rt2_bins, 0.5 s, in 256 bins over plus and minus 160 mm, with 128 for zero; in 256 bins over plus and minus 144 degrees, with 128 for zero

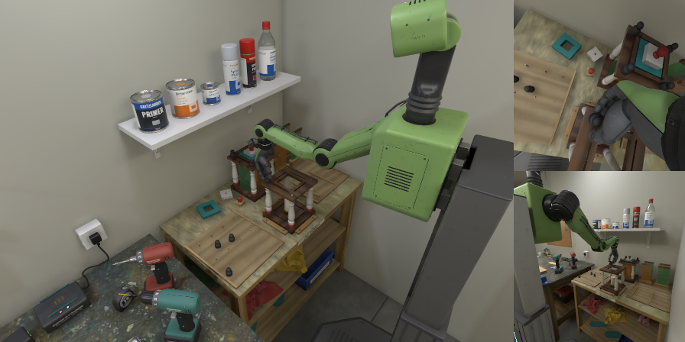R 601 -170 237, -53 22 -82, 75 -33 -57, 37, tips 15 21 124, 24 73 126, 7 73 125, -10 40 66. Base. Camera -51 728 1067, 50 -64 -58, -81 -59 -5

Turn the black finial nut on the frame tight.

0 127 131 128 129 129 183 155 128 128 128 128 128 128 128 128 128 128 128 128 128 128 128
